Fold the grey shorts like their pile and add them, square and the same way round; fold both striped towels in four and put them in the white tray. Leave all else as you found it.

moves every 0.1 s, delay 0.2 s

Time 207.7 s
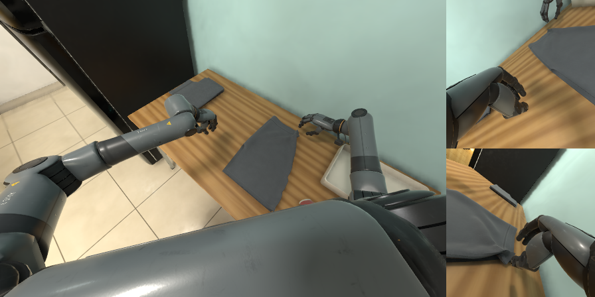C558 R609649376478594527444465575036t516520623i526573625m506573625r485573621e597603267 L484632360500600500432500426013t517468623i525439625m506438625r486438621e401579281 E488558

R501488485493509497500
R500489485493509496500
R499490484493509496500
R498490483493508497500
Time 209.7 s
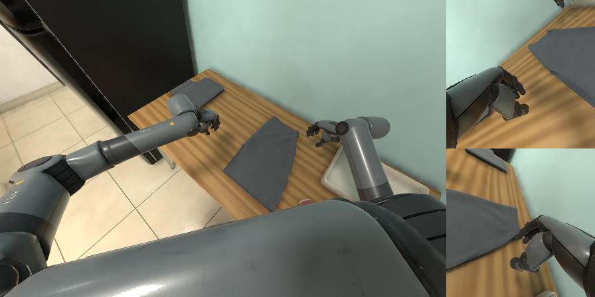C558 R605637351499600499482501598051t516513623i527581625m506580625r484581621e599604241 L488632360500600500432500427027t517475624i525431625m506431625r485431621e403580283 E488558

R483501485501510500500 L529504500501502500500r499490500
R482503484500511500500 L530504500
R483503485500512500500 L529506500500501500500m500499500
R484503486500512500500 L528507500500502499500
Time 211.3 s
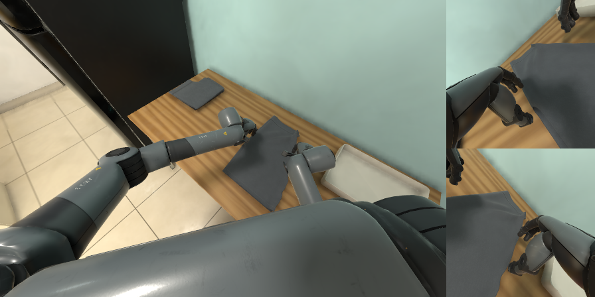C558 R579647329501600501549499587064t516506623i527587625m506587625r484587621e573610217 L530647360501600501425502434064t517493624i527414625m506413625r484413621e439587292 E488558

R493515495500506500500e495500498 L508518500
R494519496499505500500e501499499 L507518500
R495520497500504500500e508497501 L506517500
R496520498500503500500e504499501 L505515500
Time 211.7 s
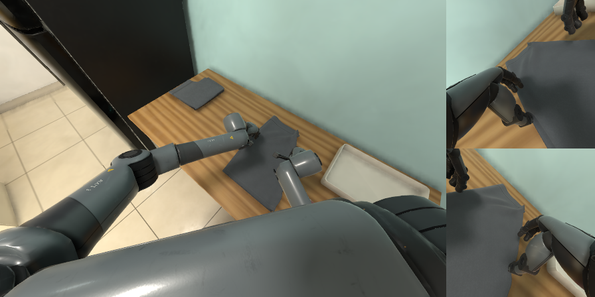C558 R576653327501600501559498581064t516506623i527587625m506587625r484587621e572610217 L534655360501600501425502434064t517493624i527414625m506413625r484413621e445589291 E488558

R497518498500502500500e498501500 L504513500
R497514499500502500500 L502510500
R498509499 L501506500e504498501
R499505500500501500500 L501503500e502496503
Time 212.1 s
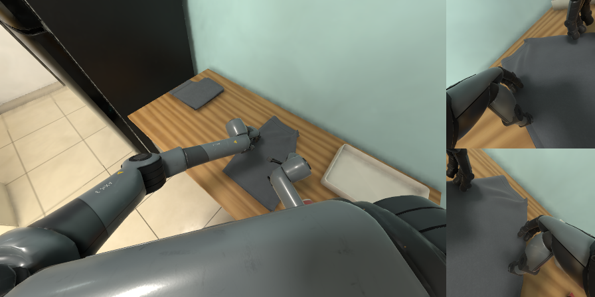C558 R574660326501600501562499578064t516506623i527587625m506587625r484587621e573610217 L536661360501600501425502434064t517493624i527414625m506413625r484413621e449590290 E488558

hold
L500501500
hold
hold
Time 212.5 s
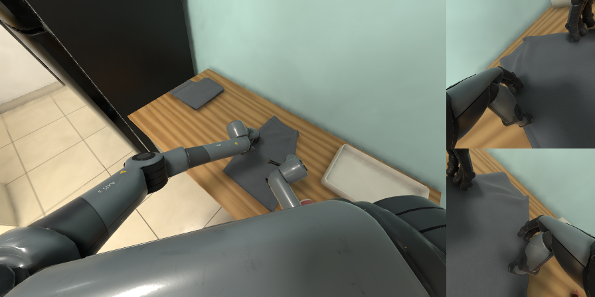C558 R574663326501600501564499577064t516506623i527587625m506587625r484587621e572610217 L536663360501600502425502434064t517493624i527414625m506413625r484413621e450589290 E488558

R500502499 L500502500
R500505499 L500504500e502496503
R500506500 L500505500e501495504
R500505500 L500505501e502496502
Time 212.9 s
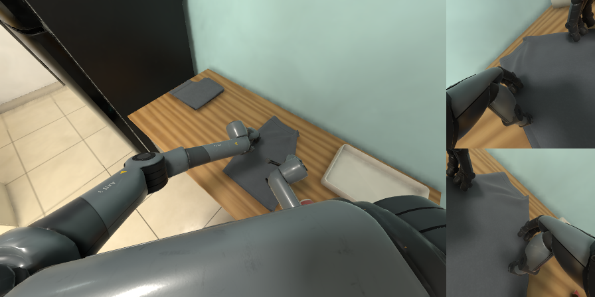C558 R574664326501600501564499577064t516506623i527587625m506587625r484587621e572610217 L536664360501600501425502434064t517493624i527414625m506413625r484413621e451589291 E488558

hold
R500501500
Lr500501500
Rt501500500
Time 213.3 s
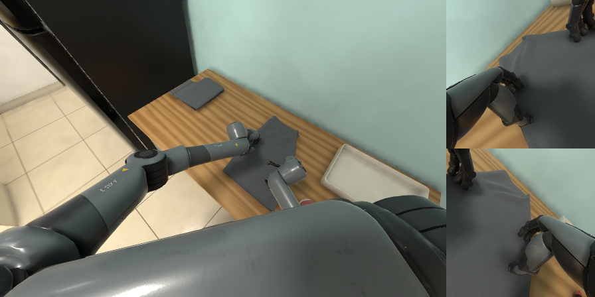C558 R574665326501600501564498577064t516506623i527587625m506587625r484587621e572610217 L537665361501600502425502434064t516494624i527414625m506413625r484412621e451588292 E488558

hold
Rt500505500i500498500m500497500r500497500 Lt500497500i500503500m500503500r500503500
R500502500t500506500i500496500m500495500r500495500 Lt500495500i500505500m500505500r500505500
Rt500506500r500495500 L499502500500500500500m500505500e498497502
R500502500t500505500i500495500m500495500r500495500 Lt500495500i500505500m500505500r500505500
Rt500505500i500495500m500495500r500495500 Lt500495500i500505500m500505500r500505500
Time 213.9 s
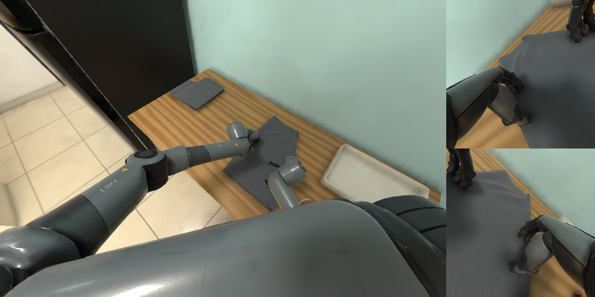C558 R574666326501600501564498577059t517509623i527585625m506584625r484583621e572610217 L537665361502600502425503434059t516491624i527417625m506416625r484415621e451588292 E488558

Rt500505500m500495500r500495500 L499502500i500505500m500505500r500505500
Ri500495500m500494500r500495500 Lt500496500i500505500m500505500r500505500
Rt500505500i500495500m500494500r500495500 Lt501496500i500505500m500505500r500505500
Ri500495500m500494500r500495500 Lt501495500i500505500m500505500r500505500
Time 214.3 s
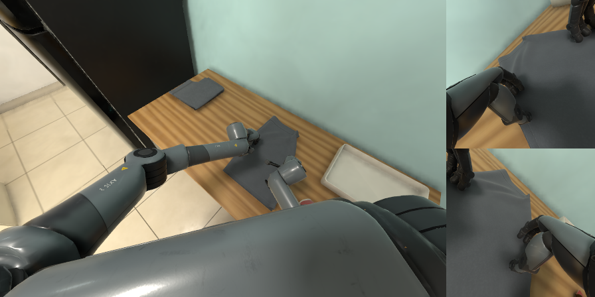C558 R574665326501600501564498577051t516512623i527580625m506579625r485577621e572610217 L536665360502600502425503434049t516488624i526422625m506422625r485421621e451587292 E488558

Rt500505500i500495500m500494500r500496500 Li500505500m500505500r500505500
R500502500t501505500i499495500m500494500r500496500 Lt500495500i500505500m500505500r500505500
Ri499494500m500494500r500496500 Lt500495500i500505500m500506500r500505500
Rt500505500i499494500m500494500r500496500 Lt500495500i500505500m500506500r500505500
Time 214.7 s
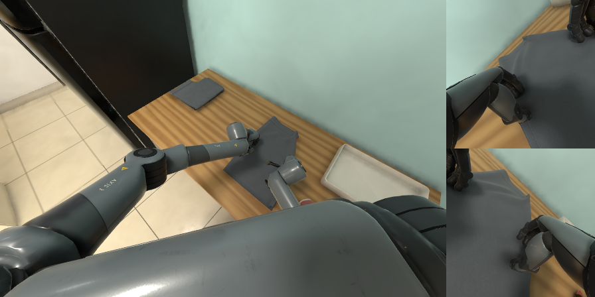C558 R574665326501600501564498577043t516515623i526576625m506572625r485572621e572610217 L536665360502600502425503434042t517485624i526428625m506427625r485427621e451587292 E488558

Rt500505500i499494499m500494499r500496500 Lt500495500i499505500m500506500r500505500
Rt500506500i499494499m500494499r500496500 Lt500494500i499505500m500506500r500505500
Rt500506500i499494500m500494500r500496500 Lt500494500i499506500m500506499r500505500
Rt500506500m500495500r500496500 Lt500494500i499506500m500507499r500505500
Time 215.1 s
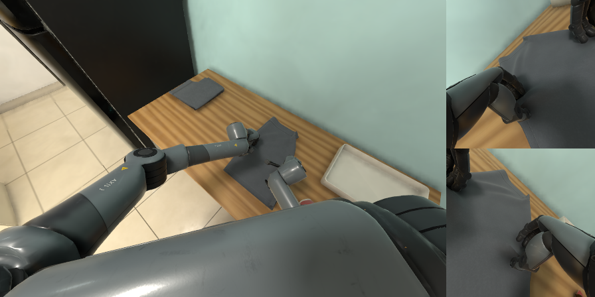C558 R574665326501600501564498577035t517517624i526570625m506567625r486568621e572610217 L536665360502600502425503434034t516482624i525432625m506431625r486432621e451587292 E488558

Rt500506500i500496500m500495500r500496500 Lt500493500i499506500m500507500r500505500
Rt500507500i499494500m500494500r500496500 Lt500493500i499507500m500506500r500505500
Rt500508500i499494500m500494500r500496500 Lt501492500i499507500m500506500r500505500
Rt500508500i499494500m500494500r500496500 Lt501492499i499508499m500507499r500505500
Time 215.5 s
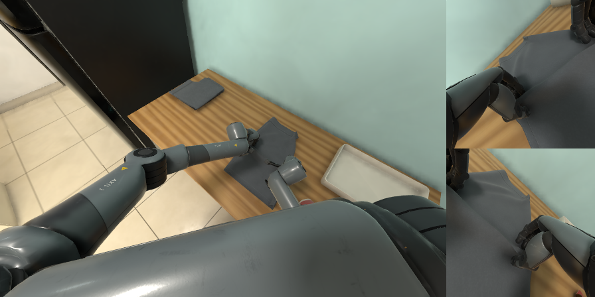C558 R574665326501600501564498577025t516521624i525565625m506561625r486562621e572610217 L537665360502600502425503434022t516477624i525439625m506439625r486438621e451587292 E488558

Rt500508499i499493499m500493499r500496500 Lt501491499i499509499m500506499r500505500
Rt500509499i499493499m500493499r500496500 Lt500492499i499508499m500506499r500505500
Rt500504499i499493499m500492498r500495500 Lt500493500i499507499m500505500r500506500
R500503500m500497499r500495500 Lt500498500m500505500r501506500
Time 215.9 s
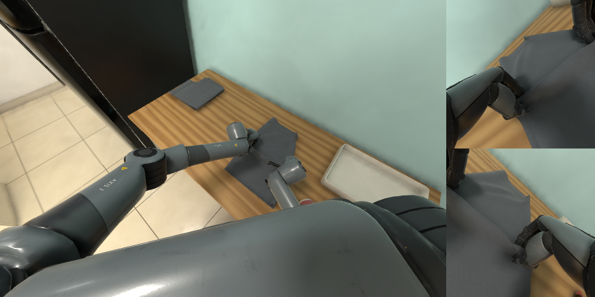C558 R574665326501600501564498577014t516526624i524558625m506556626r486558621e572610217 L536665360502600502425503434008t517471624i524447626m506446625r487444621e451587292 E488558

Ri499494500r500495500 Lm500506500r501506500
Ri499494500r500495500 Lt501488497i499506498m500503498r500505499
Ri499493499r500495500 Lt503473491i499515494m500506496
Rt501513497i499493497m500496498r500495500 Lt505459482i498522489m500510494
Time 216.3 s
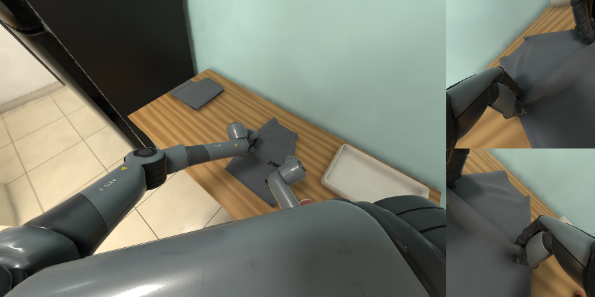C558 R574665326501600501564498577012t516526624i524554626m506555625r487552621e572610217 L537665360502600502425503434005t516471624i524450625m506450625r487451621e451587292 E488558

Rt503528491i499485493m500491496 Lt506457478i498524487m500512493r500501500
Rt506541482i498478488m500487493 Li498525487
Rt506542480i498476487m500487493
Rt506540481 Lm500513493
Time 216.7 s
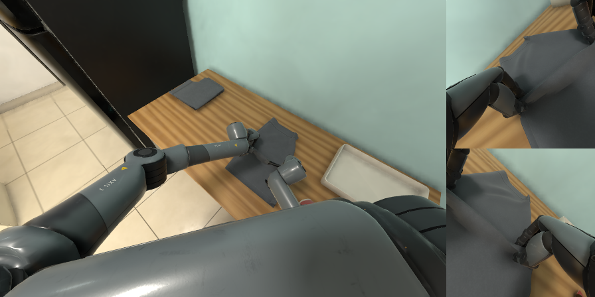C558 R574665326501600501564498577007t516529623i524552625m506553625r487549621e572610217 L537665360502600502425503434001t516467624i524450625m506449625r487451621e451587292 E488558

Ri498475487m500486493 Lt506458478m500514493
Rt507540481i498474487m500485493
hold
Rm500484492
Rt507541480i498473486
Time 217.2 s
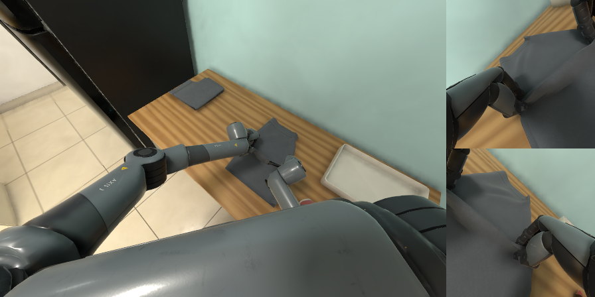C558 R574665326501600501564498577005t515531623i524553625m506554625r487549622e572610218 L537665360502600502425503434001t516467624i524450625m506449625r487451621e451587292 E488558

hold
Rm500484492
R501501500 L499500501
R501497500 L499497501
R501491501i498472486 L499491501
R501486501500499500500 L499485501500499500500
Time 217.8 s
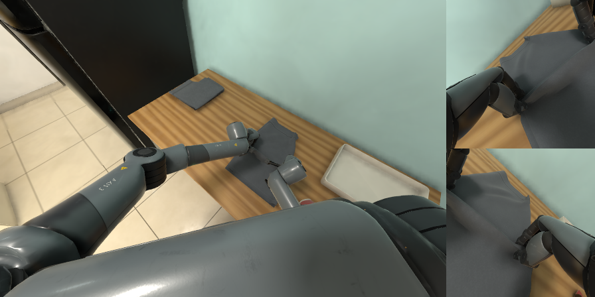C558 R574665326501600501564498577005t515532623i524552625m506553626r487550622e572610217 L536664360502600502425503434001t516467624i524450625m506449625r487451621e450587292 E488558

R501482501 L499482501
R501481501499499501500t507542480m500483492 L499481501
R500481502 L498481502499499501500
R500480503t507542479m500483491 L499481502
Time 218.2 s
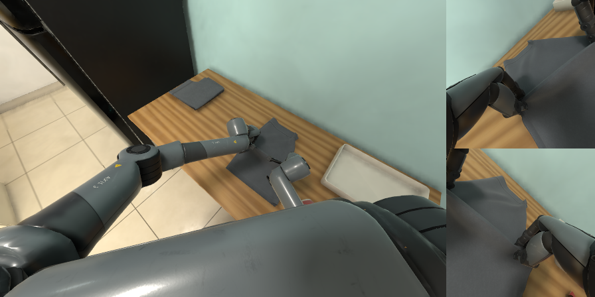C558 R574658326501600501563499578005t515531623i524551625m506553626r487550622e572610217 L536658361502600502426503433001t516467624i524450625m506449625r487451621e447585293 E488558

R501480502500499500500t507543479e506500504 L500481501t507458478
R501481501e507499504 L499481501
R501481501 L499481501499499500500
R500480502500499500500 L499481501
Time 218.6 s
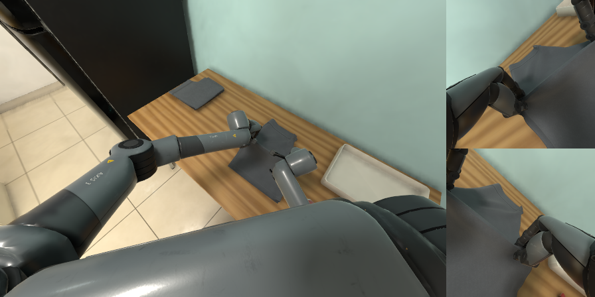C558 R574649327500600500562500578004t515531624i524551625m506553627r487550622e574610219 L536648361501600501426501432001t516467624i524450625m506449625r487451621e444581296 E488558

R500481502499499500500 L499482501
R501483501 L499483501e495490505
R501487501 L499487501500499501500
R500491501500499500500 L499491501
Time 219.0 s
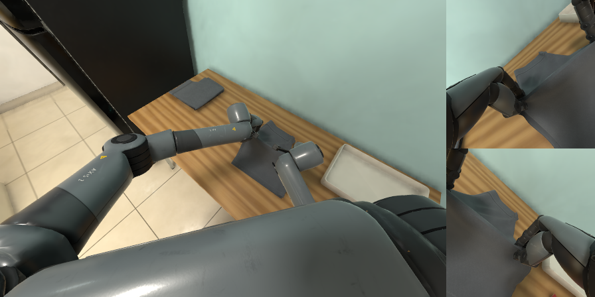C558 R574641328500600500562500579004t515531624i524551625m506553627r487550622e575611221 L535640361501600501427501432001t516467624i524450625m506449626r487451621e441578298 E488558

R500495500 L500495500500500500500
L499498500
hold
hold
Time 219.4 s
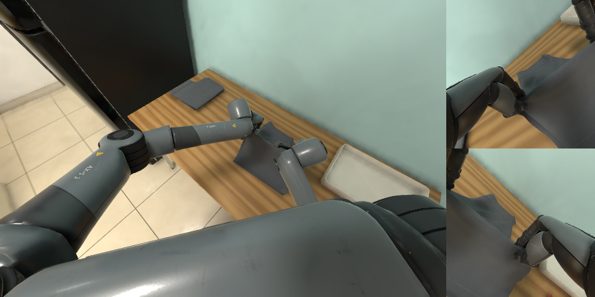C558 R574638328500600500561500579004t515531624i524551625m506553627r487550622e575612222 L535638361500600500428500431001t516467624i524450625m506449626r487452621e441576298 E488558

hold
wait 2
R500496501 L499496500
R500491502500499500500 L498492501500499500500
R500485505500497500500 L497485503500497500500
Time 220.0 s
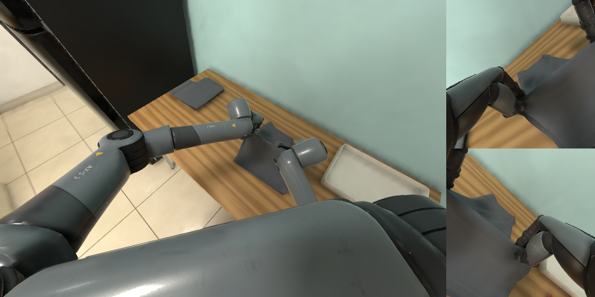C558 R574638329500600500561500579004t515531624i524551625m506553627r487550622e575612223 L535637362500600500428500431001t516467624i524450625m506449626r487452621e441576298 E488558

R500480507500496500500 L495479504500496500500
R500476509500495500500 L493474505500495500500
R499472511500494500500 L492471505500495500500
R498472512500494500500e509503527 L492471506500495500500
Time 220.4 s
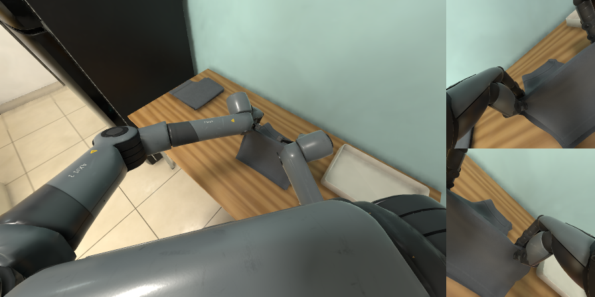C558 R574631331500600500558500582004t515531624i524552625m506553627r487550622e576613226 L534630363500600500431501428001t516467624i524450625m506449626r487452621e439574299 E488558

R498472513500494500500e509503529 L491472506500494500500
R498473514500494500500e507502531 L491472506500494500500e493486504
R497474515500494500500 L490474505500494501500e494486504
R496476515500494500500 L490476505500494500500e494489503
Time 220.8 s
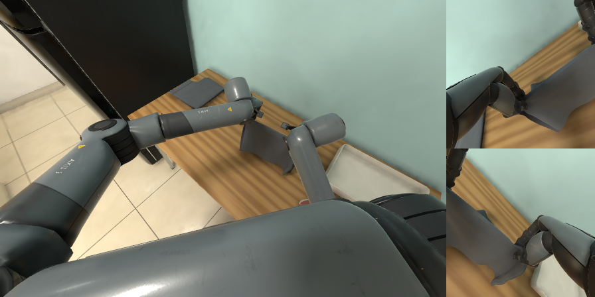C558 R573617338500600500549500587004t515531624i524552625m506553627r487550622e580615241 L530616365501600501438501421001t516467624i524450625m506449626r487452621e435568301 E488558

R496478515500494500500 L490477505501493499500
R496479516502492499500 L489479505502492499500
R495479516504491499500 L489480504503492499500
R494480516505490499500 L488481504504491499500
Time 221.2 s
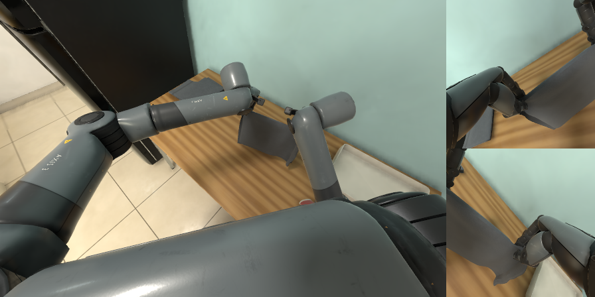C558 R572609344500600500542500591004t515531624i524552625m506553627r487550622e582615251 L526608367501600502446502416001t516467624i524450625m506449626r487452621e433565302 E488558

R494481517505490499500 L488481503504491498500
R493482519505490499500 L487482502504491498500
R491484520505490499500 L487484502504491499500
R491485520505491499500 L487486503504491499500
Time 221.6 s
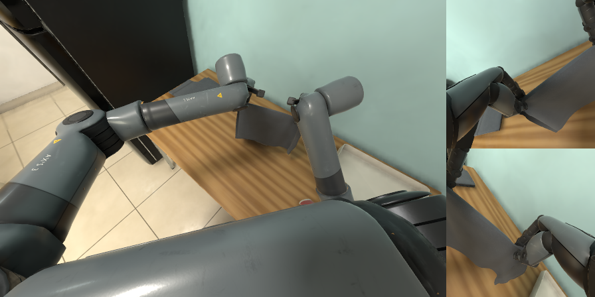C558 R569600352501600507528493596004t516531624i524552625m506553627r487550622e583613260 L521599369503600508458509410000t516467624i524450625m506449626r487452621e429564301 E488558

R491486519504491499500 L487487502504491499500
R492488517504492499500 L488489501503492499500
R493490515504493500500 L489491501503494499500
R495493511503495500500 L493494501502496499500
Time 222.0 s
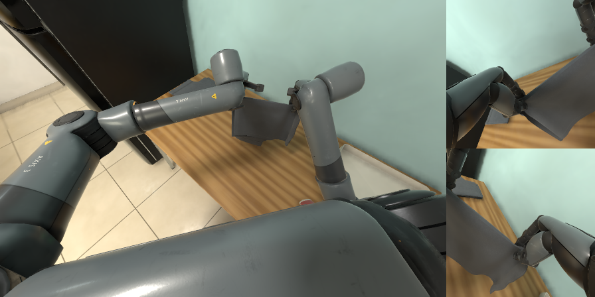C558 R565593361502599514514486598004t516532624i524552625m506553627r487550622e584611270 L515593371504599515472515405000t516466624i524451625m506449626r487452621e425564300 E488558

R497496506502497500500 L495496501501497499500
R498498503501498500500
hold
hold
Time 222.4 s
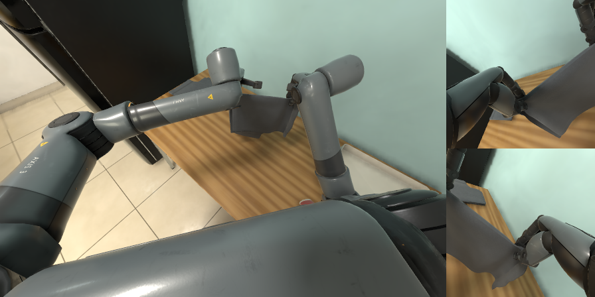C558 R563591365501599517509483598004t516532624i524552625m506553627r487550622e584610272 L512591371505598517477518404000t515466624i524451625m506449626r487452621e423564300 E488558

hold
R500499499
hold
R500499499
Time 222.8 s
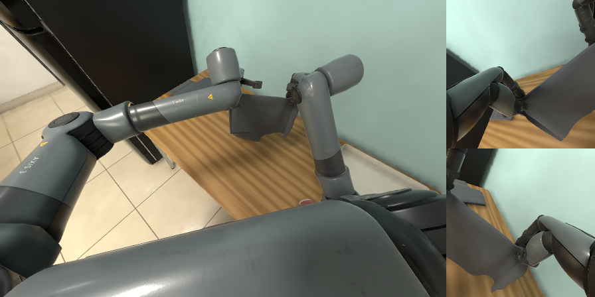C558 R563591365501599517508483598004t516532624i524552625m506553627r487550622e584610272 L512591371504598517477518404000t515466624i524451625m506448626r487452621e423564300 E488558

R500499498
hold
hold
R500499500
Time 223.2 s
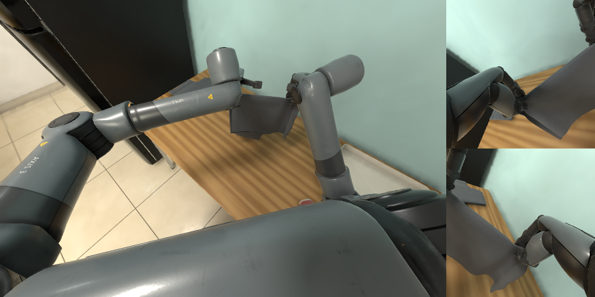C558 R563591365501599517508483598004t516532624i524552625m506553627r487550622e584610272 L512591371504598517477518404000t515466624i524451625m506448626r487452621e423564300 E488558

hold
hold
hold
hold
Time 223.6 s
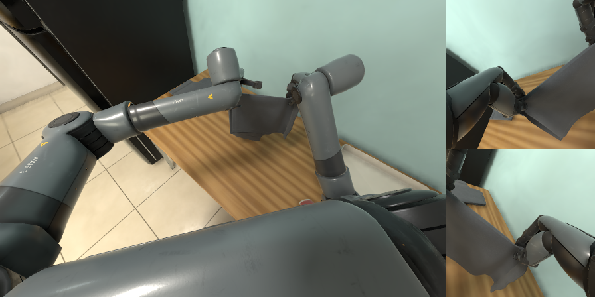C558 R563591365501599517508483598004t516532624i524552625m506553627r487550622e584610272 L512591371504598517477518404000t515466624i524451625m506448626r487452621e423564300 E488558

hold
hold
hold
hold
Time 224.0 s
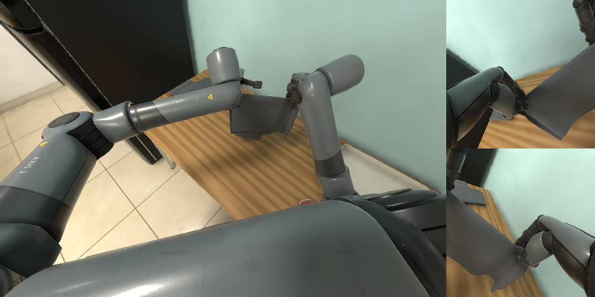C558 R563591365501599517508483598004t516532624i524552625m506553627r487550622e584610272 L512591371504598517477518404000t515466624i524451625m506448626r487452621e423564300 E488558

hold
hold
hold
hold
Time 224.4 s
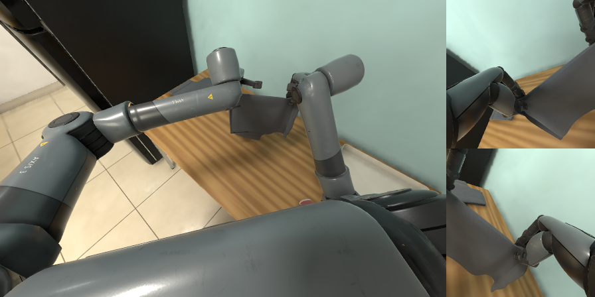C558 R563591365501599517508483598004t516532624i524552625m506553627r487550622e584610272 L512591371504598517477518404000t515466624i524451625m506448626r487452621e423564300 E488558

hold
hold
B500500502
B503500510
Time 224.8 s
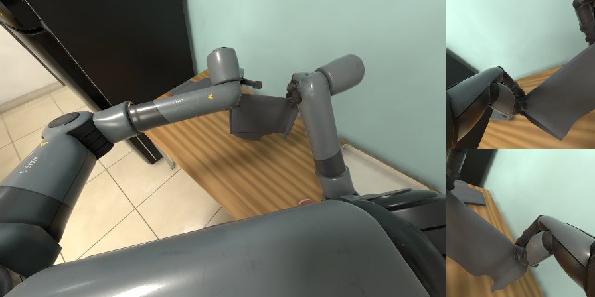C558 R563591365501599517508483598004t516532624i524552625m506553627r487550622e584610272 L512591371504598517477518404000t515466624i524451625m506448626r487452621e423564300 E488558

B508500522
L498500501 B512500536
R497500503 L496501502 B516501548
Le497496500 B520501558
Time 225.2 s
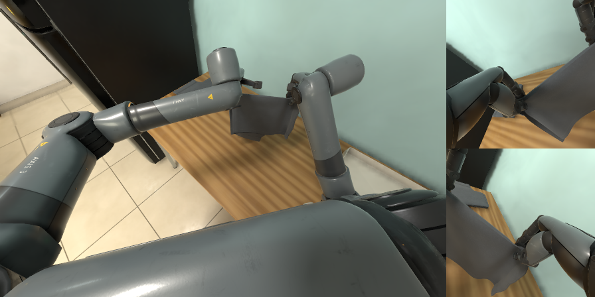C558 R563591365501599517508483598004t516532624i524552625m506553627r487549622e584610273 L512591371504598517477518404000t515466624i524451625m506448626r487452621e423564301 E488558

R497499500 B523501565
L498499500500500500500 B524502569
B525502575
R499499500 B526502574
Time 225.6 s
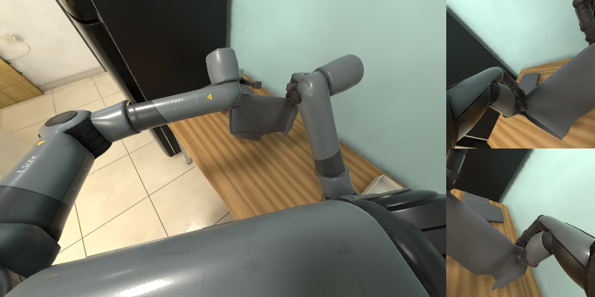C558 R563591365501599517508483598004t516532624i524552625m506553627r487549622e586610268 L512591371504598517477518404000t515466624i524451625m506448626r487452621e425563301 E488558

B526502572
B524502570
B522502565
B520501556
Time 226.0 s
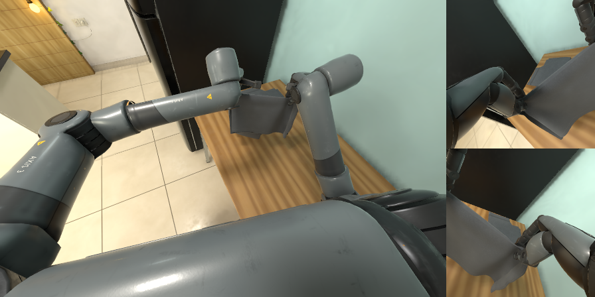C558 R563591365501599517508483598004t516532624i524552625m506553627r487549622e584610272 L512591371504598517477517404000t515466623i524451625m506448626r487452621e423563299 E488558

B517501546
R502499498 L502499498 B513501535
B509501525
R502499498 B504500511
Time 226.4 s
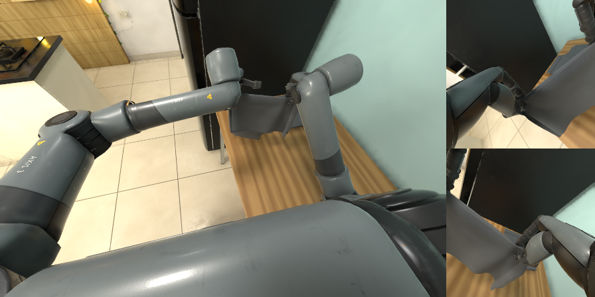C558 R563591365501599517508483598004t516532624i524552625m506553627r487549622e585610272 L512591371504598517477518404000t515466623i524451625m506448626r487452621e423563300 E488558

R503499497 L502498498 B505500502
B514500499
B526500500
B538500500
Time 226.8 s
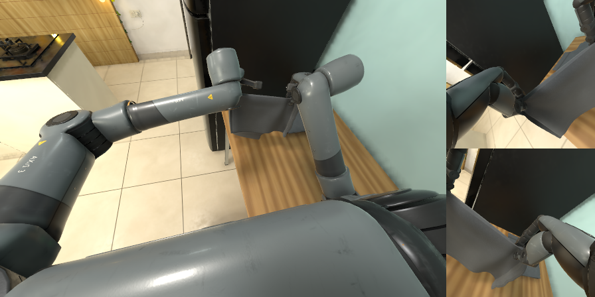C558 R563591365501599517508483598004t516532624i524552625m506553627r487549622e584610272 L512591372504598517477518404000t515466623i524451625m506448626r487452621e423563300 E488558

R497502507 B548500500
R498501504 B555500500
B558500500
B560500500
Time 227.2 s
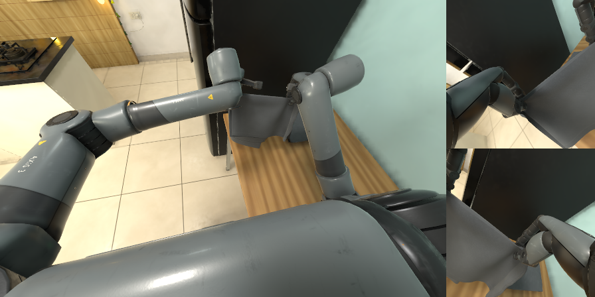C558 R563591365501599517508483598004t516532624i524552625m506553627r487549622e585610269 L512591371504598517477518404000t515466623i524451625m506448626r487452621e424563297 E488558

B559500500
B555500501
B547500501
B538500501
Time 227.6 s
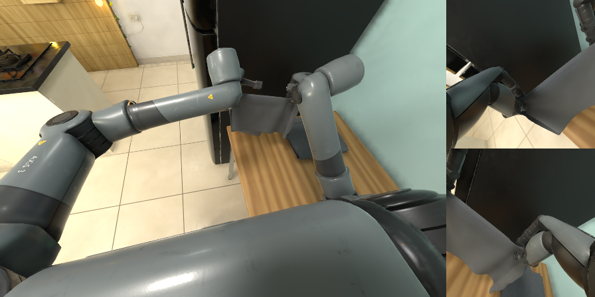C558 R563591365501599517508483598004t516532624i524552625m506553627r487549622e584610271 L512591371504598517477518404000t515466623i524451625m506448626r487451621e423563300 E488558

B527500500
B514500500
B504500498
B502500493
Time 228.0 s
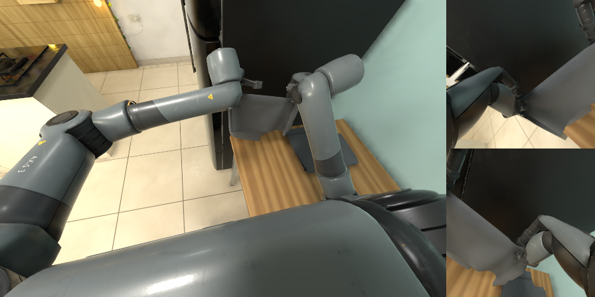C558 R563592364501599516508484598004t516532624i524552625m506553627r487549622e585610270 L512592371504599517477517404000t515466623i524451625m506448626r487451621e423563298 E488558

B504500484
B507500474
B510500465
R502501501 L501501501 B513500457
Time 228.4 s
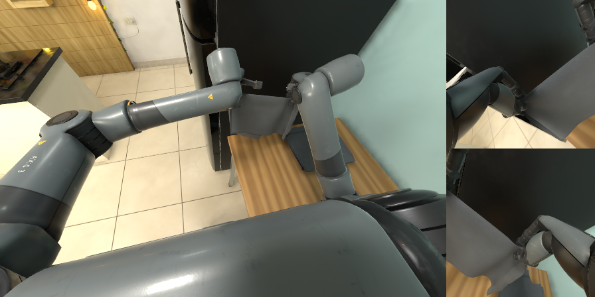C558 R563591365501599517508483598004t516532624i524552625m506553627r487549622e584610273 L512591372504598517477518404000t515466623i524451625m506448626r487451621e423563300 E488558

B515500450
L502499499 B516499443
B518499436
B519499432
